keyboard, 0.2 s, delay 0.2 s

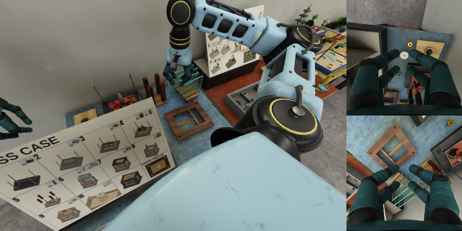R 19 337 385, 0 100 0, -97 0 23, 17, tips 19 -16 131, 19 16 131, -19 16 131, -19 -17 131. L -484 362 188, 0 100 0, -54 0 84, 17, tips 19 17 131, 19 -16 131, -19 -17 131, -19 16 131. Base. Head -41 57. Camera 639, 0 84 55, 100 0 0

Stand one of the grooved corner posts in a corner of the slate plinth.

L> x1 B -4 5 -4.6
